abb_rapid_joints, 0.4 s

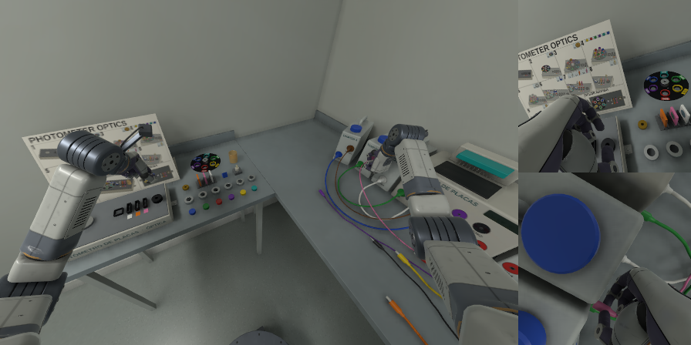R joints 54 32 -11 55 32 -88 151, 726 -476 96, 81 18 -56, -51 -27 -82, 0, tips 18 38 105, 18 59 108, 7 45 62, -10 43 56, -22 41 51. L joints 30 45 -8 123 31 -107 69, 529 341 195, 19 -22 -96, -74 -67 0, 13, tips 17 -27 106, 17 -67 108, 7 -43 74, -10 -40 66, -22 -39 60. Torso joints 714. Base. Head 0 43. Camera 133 0 581, 73 0 -68, 0 -100 0
T_ROB_R: MoveAbsJ [53.8,32.2,-11.3,54.6,31.9,-88.3,151.3], vmax, fine, tool0;
T_ROB_R: g_MoveTo 0.0;
T_ROB_R: Set_thumb [17.8,38.4,105.3];
T_ROB_R: Set_index [18.3,58.8,107.7];
T_ROB_R: Set_middle [6.7,45.4,62.4];
T_ROB_R: Set_ring [-10.2,42.5,55.6];
T_ROB_R: Set_little [-21.8,41.5,50.7];
T_ROB_L: MoveAbsJ [30.4,44.6,-7.8,123.3,31.0,-107.3,68.6], vmax, fine, tool0;
T_ROB_L: g_MoveTo 12.5;
T_ROB_L: Set_thumb [17.4,-27.5,106.3];
T_ROB_L: Set_index [17.3,-66.6,107.5];
T_ROB_L: Set_middle [6.6,-43.5,74.4];
T_ROB_L: Set_ring [-9.8,-39.9,66.0];
T_ROB_L: Set_little [-21.5,-39.3,59.7];
Set_torso [713.6];
Set_base [0.0,0.0,0.0];
Set_head [0.0,43.0];

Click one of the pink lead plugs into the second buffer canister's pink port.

T_ROB_R: MoveAbsJ [57.3,31.4,-13.6,49.7,30.0,-89.4,150.5], vmax, fine, tool0;
T_ROB_R: Set_thumb [20.8,64.4,85.3];
T_ROB_R: Set_index [25.4,29.8,81.7];
T_ROB_R: Set_middle [6.7,45.4,62.3];
T_ROB_R: Set_ring [-10.6,42.1,56.1];
T_ROB_R: Set_little [-21.4,41.5,50.7];
T_ROB_L: MoveAbsJ [30.4,44.6,-7.9,123.2,31.0,-107.3,68.6], vmax, fine, tool0;
T_ROB_L: g_MoveTo 13.2;
T_ROB_L: Set_thumb [17.0,-26.6,106.3];
T_ROB_L: Set_index [17.6,-67.2,107.1];
T_ROB_L: Set_middle [6.6,-43.5,73.7];
T_ROB_L: Set_ring [-9.9,-39.9,66.1];
T_ROB_L: Set_little [-21.3,-39.4,59.7];
Set_base [-0.2,-0.1,0.0];
